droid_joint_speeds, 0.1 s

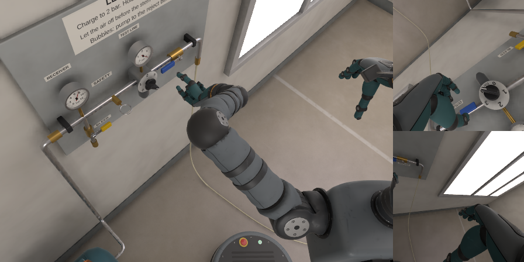R joints 148 16 -85 96 -69 99 -98, 323 22 1325, 0 0 -100, 100 0 0, 96, tips 15 -12 123, 21 106 124, 4 106 125, -13 107 122, -28 104 102. L joints -35 133 15 114 53 -62 -64, 498 425 1121, 70 71 0, 0 0 100, 30, tips 15 -15 124, 15 -78 125, 6 -43 74, -10 -40 67, -22 -39 59. Torso joints 788. Camera -99 454 1866, 49 -9 -87, -2 -100 9

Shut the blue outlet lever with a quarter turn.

[0.00, 0.00, 0.00, 0.00, 0.00, 0.00, 0.00, 0.00, 0.000, 0.000, 0.000, 0.000, 0.000, 0.000, 0.000, 0.000, 0.000, 0.000, 0.000, 0.000, 0.000, 0.000, 0.000, -0.15, 0.09, 0.08, -0.26, 0.08, 0.12, -0.09, 0.68, 0.000, 0.000, 0.000, 0.000, 0.000, 0.000, 0.000, 0.000, 0.000, 0.000, 0.000, 0.000, 0.000, 0.000, 0.000, 0.000]
